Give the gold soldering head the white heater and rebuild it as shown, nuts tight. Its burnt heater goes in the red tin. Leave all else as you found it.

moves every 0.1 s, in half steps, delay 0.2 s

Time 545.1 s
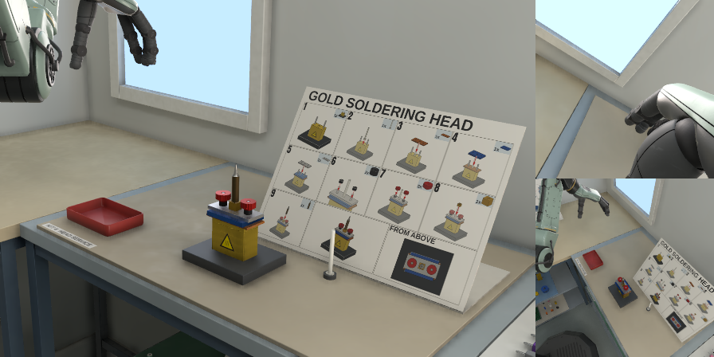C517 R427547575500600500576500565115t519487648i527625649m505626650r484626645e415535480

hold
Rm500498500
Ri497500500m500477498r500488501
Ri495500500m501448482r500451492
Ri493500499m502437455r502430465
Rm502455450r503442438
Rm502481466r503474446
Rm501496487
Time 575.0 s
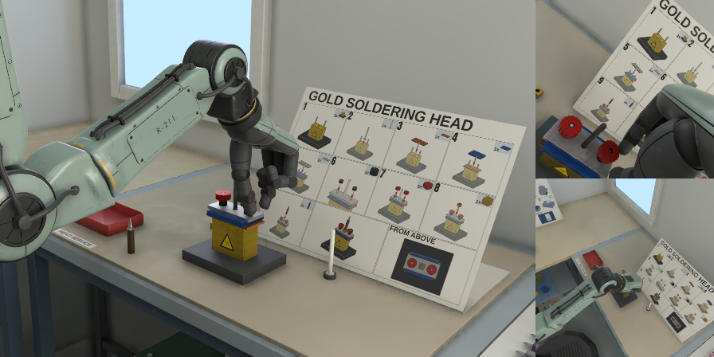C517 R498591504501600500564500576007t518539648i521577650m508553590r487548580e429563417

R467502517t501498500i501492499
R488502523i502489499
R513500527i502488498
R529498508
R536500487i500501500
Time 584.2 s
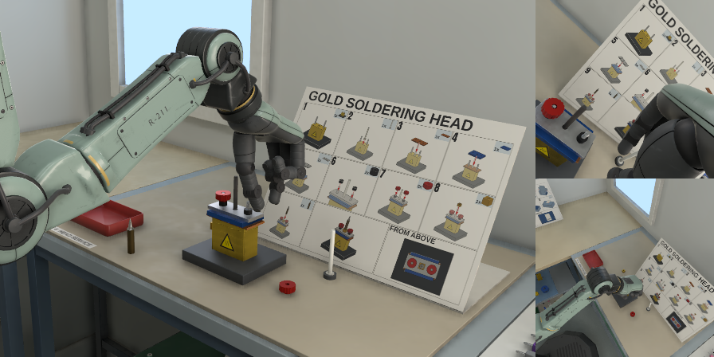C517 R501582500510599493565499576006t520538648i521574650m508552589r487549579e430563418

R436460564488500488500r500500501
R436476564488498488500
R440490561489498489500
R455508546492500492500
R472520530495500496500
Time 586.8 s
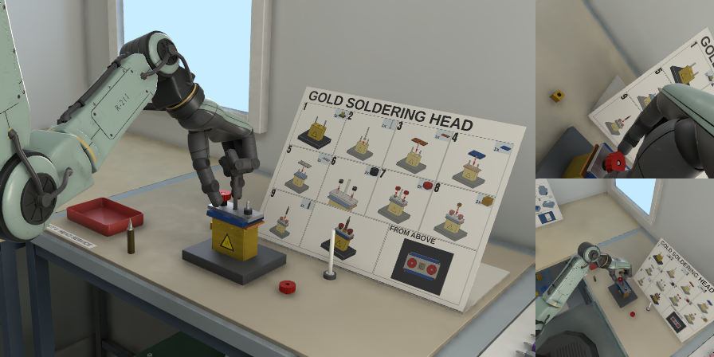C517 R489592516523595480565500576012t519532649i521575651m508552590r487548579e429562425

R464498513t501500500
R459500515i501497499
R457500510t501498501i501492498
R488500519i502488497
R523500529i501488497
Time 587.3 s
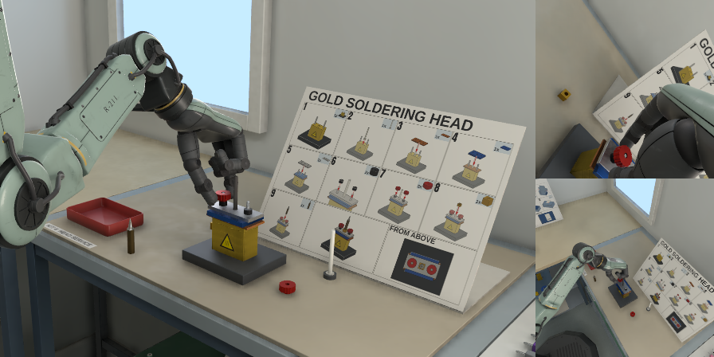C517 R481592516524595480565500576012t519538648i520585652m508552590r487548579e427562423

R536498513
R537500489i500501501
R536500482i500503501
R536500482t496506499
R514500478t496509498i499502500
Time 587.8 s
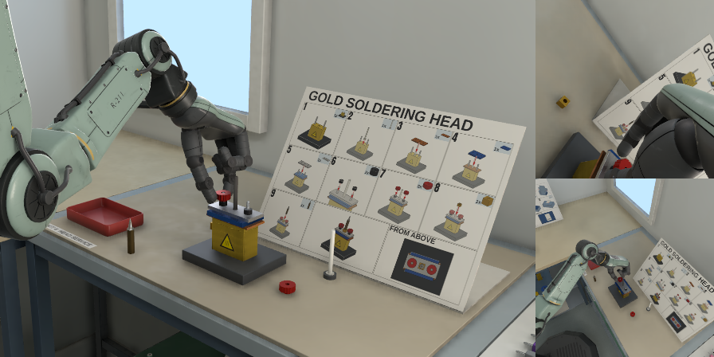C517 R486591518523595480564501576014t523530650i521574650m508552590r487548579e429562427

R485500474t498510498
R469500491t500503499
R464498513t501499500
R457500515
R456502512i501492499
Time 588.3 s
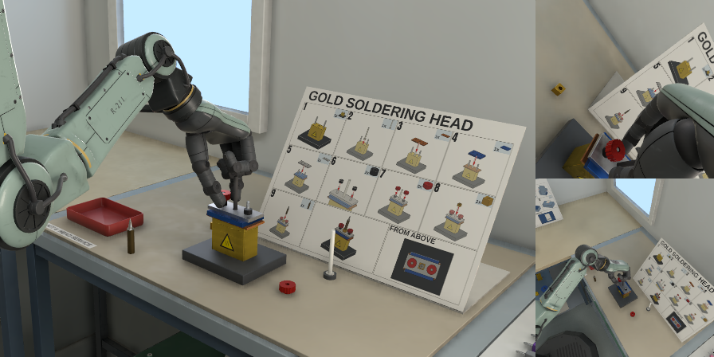C517 R485591514524595480565500576009t519539648i520581651m508552590r487548579e428562423

R487502521i502488498
R523500527i502488498
R538498512i500496499
R537500489i499501500
R536500482i499503501
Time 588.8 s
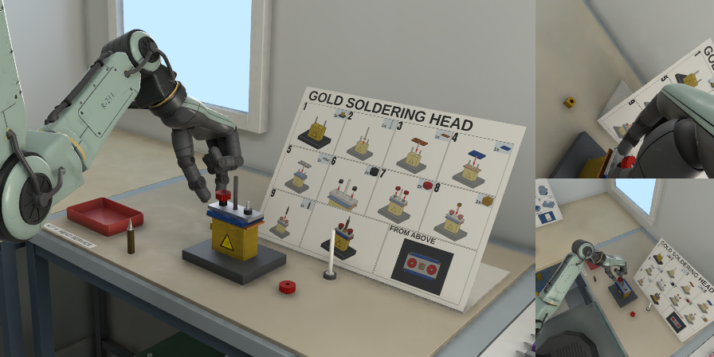C517 R483591520524595480564500576007t519537648i521573650m508552590r487548579e429562428

R536502482t496505499
R514500478t496509498
R485500474t497509499
R469502491t499503500
R462500512t501499500
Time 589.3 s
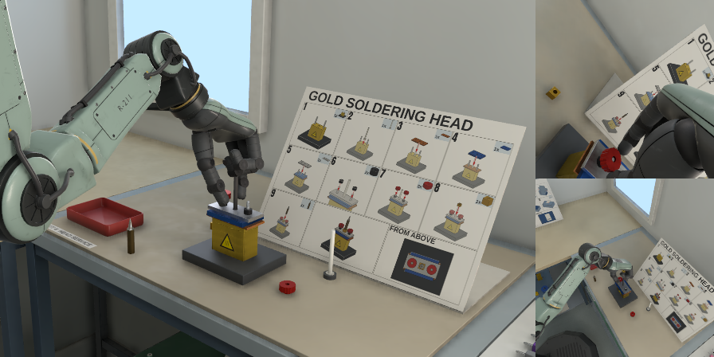C517 R488591515523595480565500576008t519536648i521576651m508552590r487548579e428562423

R457500515
R459502511i501492498
R488502519i502488497
R523500529i502488497
R536498513
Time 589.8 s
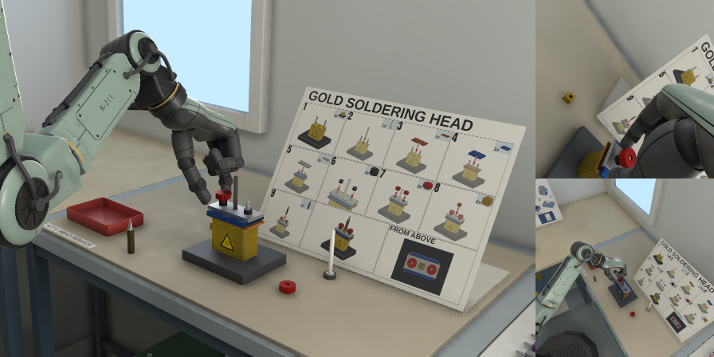C517 R479592517524595480564500576011t519537648i520581651m508552590r487548579e427562425

R535500489i500501501
R536500481t498501500i499503501
R537500483
R514500478t495508499
R485500474t497509498i500501500
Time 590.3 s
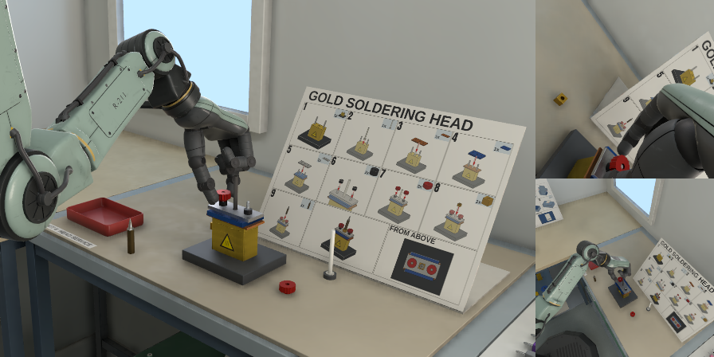C517 R487591517523595480565501576015t521529650i521575650m508552590r487548579e430562427

R469500491t500504499
R462498512t501500500
R457500515
R459502511i501492499
R488502519i502488498
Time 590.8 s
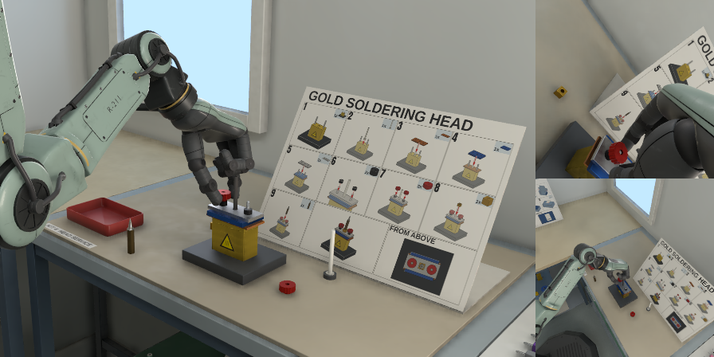C517 R483591516524595481565499576011t519538648i520584651m508552590r487548579e427562424

R523500529i501488498
R538498514i500495499
R537500489i500501500
R536502481t498501500i499503501
R536502482t496505499
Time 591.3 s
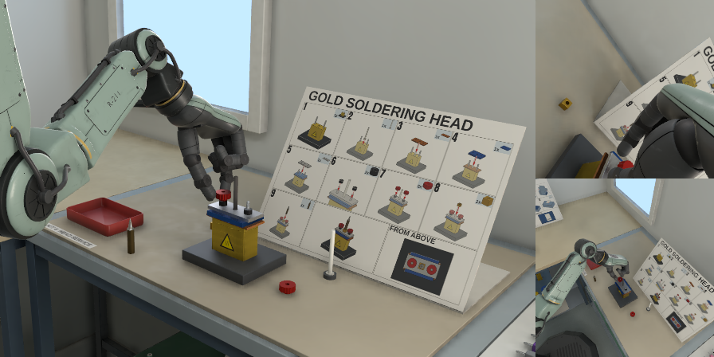C517 R484591520523595480564500576010t522534649i521572649m508552590r487548579e429562428

R519500482t496509498
R496500483t498510498i500501500
R489500489t499505499
R493500495t501500500
Rt501498501
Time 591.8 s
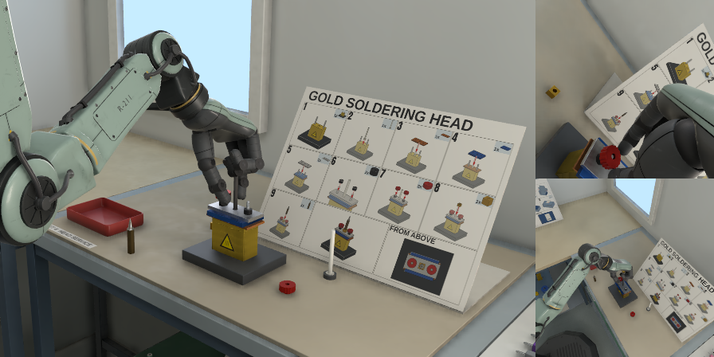C517 R488591515523595480565500576006t518538648i521575650m508552590r487548579e429562424

hold
hold
hold
R494498493
R487498490
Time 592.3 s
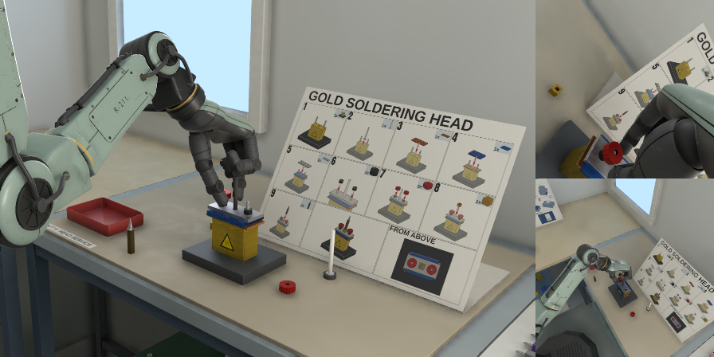C517 R488591514523595480565500576008t519537649i521576650m508552590r487548579e429562424

R479500504
R471502518
R459502515i501495499
R455502509i501492498
R486502518i502488498
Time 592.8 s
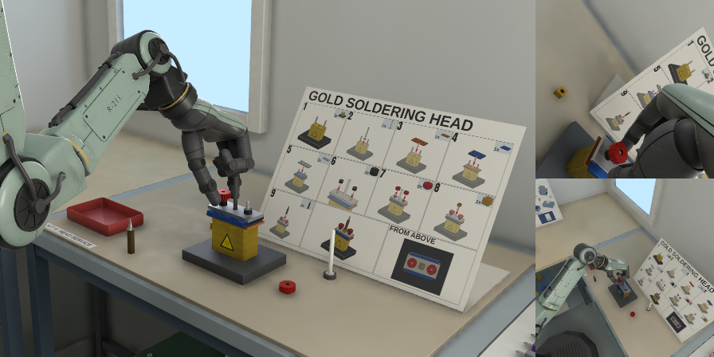C517 R483591516524595480565500576012t519537649i520583652m508552590r487548579e428562424

R523500527i501489498
R538498512i500497499
R537500489i499502500
R536500482
R536502482i500503501
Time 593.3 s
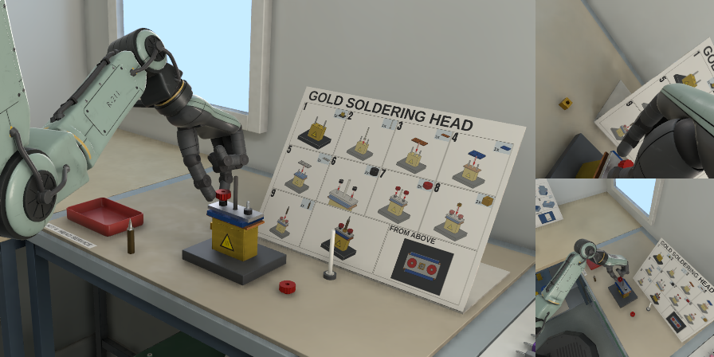C517 R484591520523595480564500576010t522534650i521573649m508552590r487548579e429562427

R514500478t496509498
R487500475t498509497
R469502491t500503499
R462500512t501499500
R457500515i500497499
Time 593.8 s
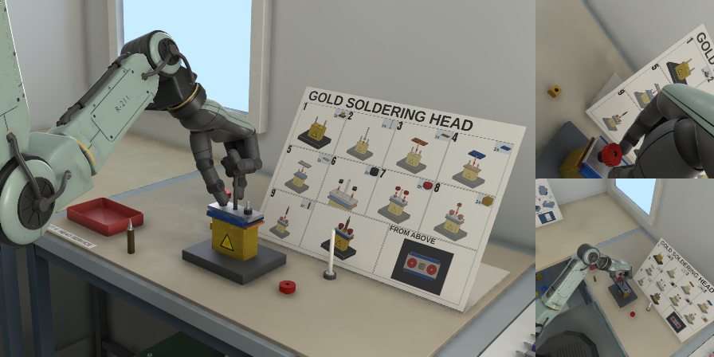C517 R487591514523595480565500576007t519539648i521576650m508552590r487548579e428562423

R457502510i501492498
R488502519i501488498
R523500527i501489498
R538498514
R537500489i500501500
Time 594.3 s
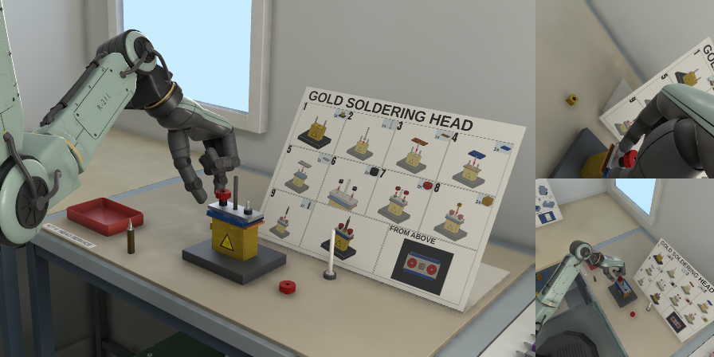C517 R480591519524595480564500576007t519537648i521575650m508552590r487548579e428562427

R536500482t498501500i499503501
R536500482
R514500478t495509499
R485500474t497510498
R469502491t499504499
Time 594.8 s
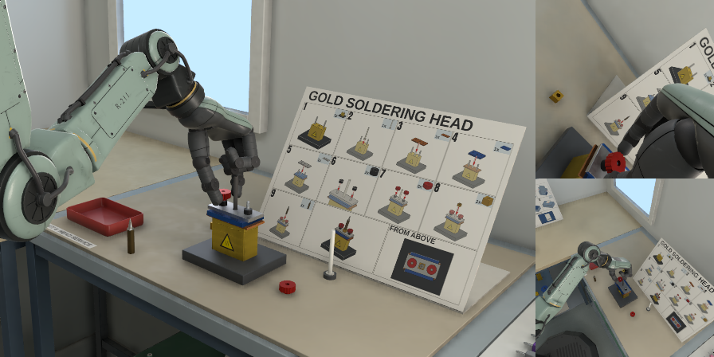C517 R489591516523595480565500576013t520532649i521575650m508552590r487548579e429562425

R465500511t501499500
R457500515
R456502512i501492498
R488502519i502488497
R523500527i502488497
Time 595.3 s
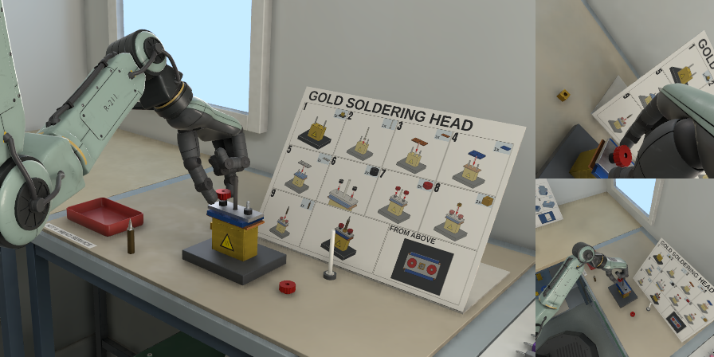C517 R481591517524595481565500576012t519537649i519585652m508552590r487548579e427562424

R536498513i501495499
R537500489i499501501
R536500481i499503501
R536500482t496505499
R514500478t496509498i500502500
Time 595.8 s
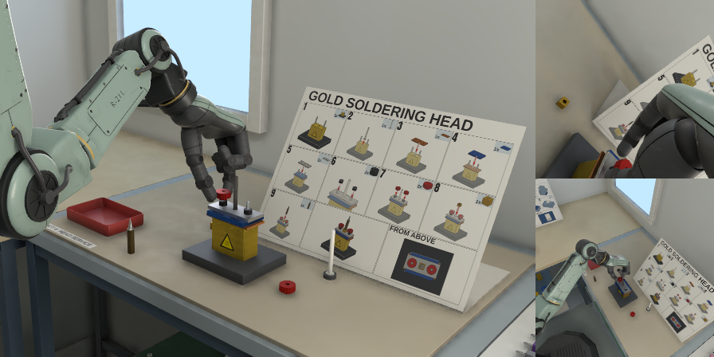C517 R486591518523595480564501576013t523530650i521574650m508552590r487548579e429562427

R485500474t498509498
R469502491t500503499
R464500513t501499500
R457500515t501498501
R457502510i501492499
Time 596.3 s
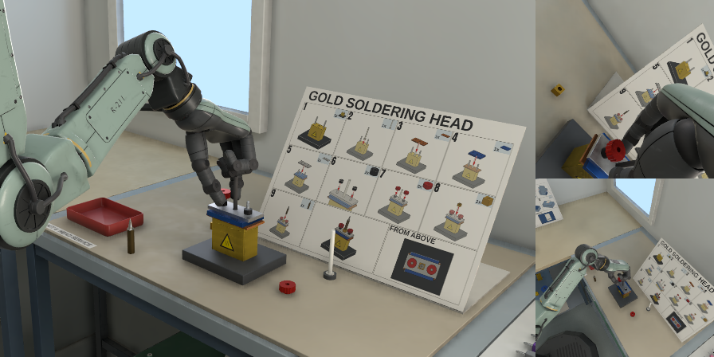C517 R485591514524595480565500576009t519538648i520581651m508552590r487548579e428562424

R488502519i501488498
R523500529i501488498
R538498514
R537500489i500501500
R536500481i499503501
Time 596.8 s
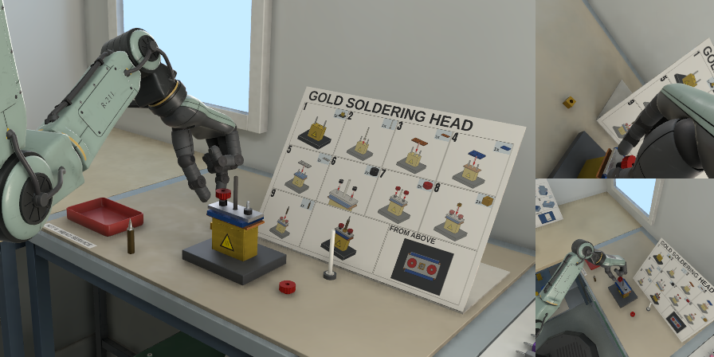C517 R483591520524595480564500576007t519536649i521573649m508552590r487548579e429562428

R536502482t495505499i499503501
R514500478t495509498
R485500474t497510498i500501500
R467500491t500504499
R462500512t501499500
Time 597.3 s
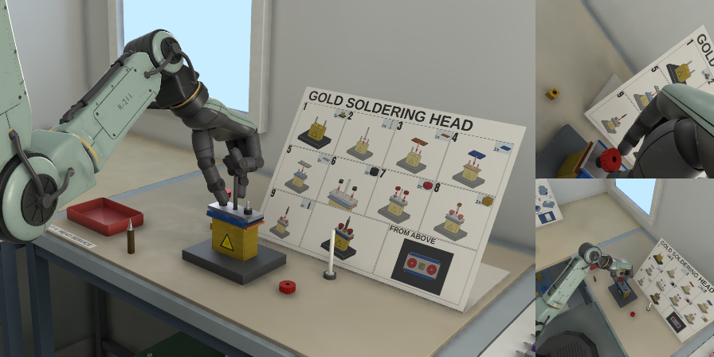C517 R488591515523595480565500576008t518536649i521575650m508552590r487548579e428562423

R457500515
R457502510i501492498
R488502519t501499500i502488497
R523500529i502488497
R538498514
